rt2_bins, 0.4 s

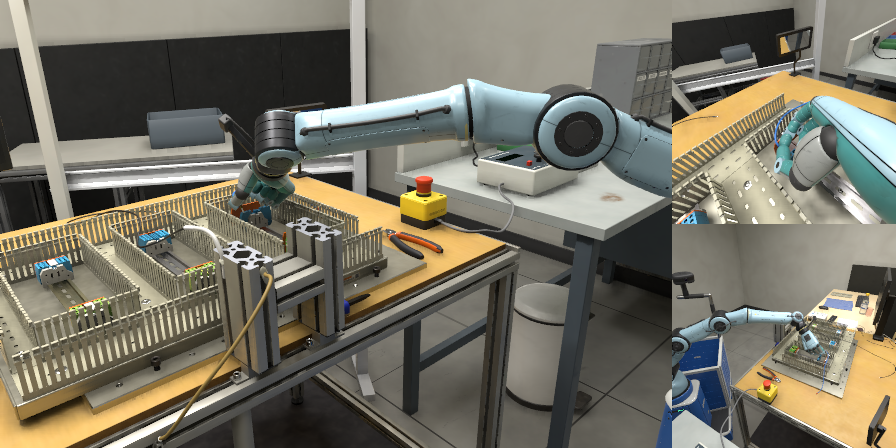R 459 929 81, 16 62 -77, 97 -26 -1, 0, tips 21 48 129, 24 62 130, 8 54 75, -12 51 67, -26 50 61. Camera -552 633 436, 93 9 -36, 9 -100 -3

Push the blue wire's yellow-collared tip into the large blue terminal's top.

0 127 124 126 128 128 128 255 128 128 128 128 128 128 128 128 128 128 128 128 128 128 128
